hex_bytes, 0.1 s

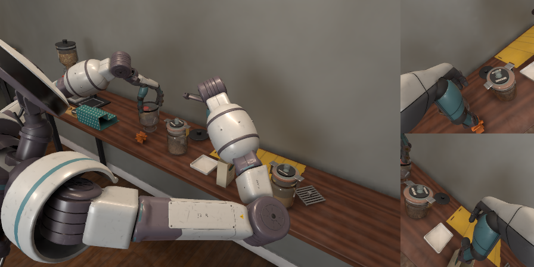R 74 614 1013, 0 100 -1, 40 1 92, 30, tips 25 23 133, 24 93 135, 9 54 93. L -223 615 1224, 0 100 0, -68 0 -74, 85, tips 21 -5 154, 30 -111 155, 6 -111 154. Base. Camera 834, 1 53 85, 100 -2 0

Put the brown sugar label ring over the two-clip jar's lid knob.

done
